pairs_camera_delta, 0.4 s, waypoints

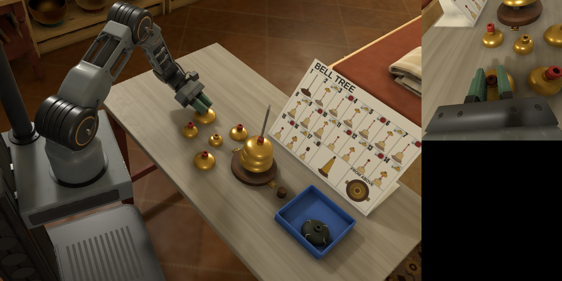R -19 -119 1382, 74 67 4, -52 60 -61, 21. Base. Camera 1734, 8 -67 -74

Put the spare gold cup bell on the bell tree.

position x=+46 y=-62 z=-140 rotation rx=+0.1 ry=+1.0 rz=+1.7 grip=-10 | base forward=+0 left=+0 turn_left=+0.0
